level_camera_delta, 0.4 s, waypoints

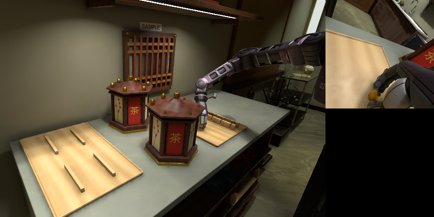R 222 423 858, 0 100 0, -5 0 -100, 24, tips 13 21 104, 20 58 106, 6 57 105, -8 33 55, -18 33 50. Base. Camera 446, 2 37 93, 100 -6 0

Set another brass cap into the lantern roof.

R500502500500500500487t500505500i500490500m500492500r500500500l499500499 B500500500
